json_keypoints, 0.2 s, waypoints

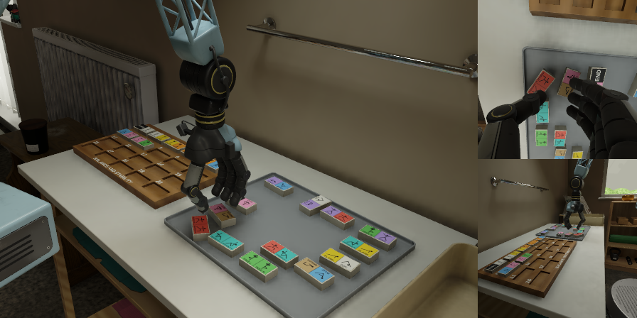R 577 -97 839, 4 -1 -100, 97 -25 4, 39, tips 0 -33 176, 30 30 178, 0 30 178, -30 30 178. Camera -145 -607 1365, 76 47 -44, 53 -85 1
{"arm": {"points": [572.1, -96.0, 958.5, 548.4, -90.1, 837.3, 605.9, -104.8, 840.0], "thumb": [0.0, -32.5, 175.6], "index": [30.3, 30.1, 178.2], "middle": [0.0, 30.2, 177.8], "ring": [-30.3, 30.0, 178.0]}}

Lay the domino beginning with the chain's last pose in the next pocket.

{"arm": {"points": [544.3, -151.5, 955.4, 520.1, -145.9, 834.3, 577.7, -160.8, 836.8], "thumb": [0.0, -32.6, 175.5], "index": [30.3, 29.6, 178.2], "middle": [0.0, 29.7, 177.8], "ring": [-30.3, 29.8, 178.0]}}
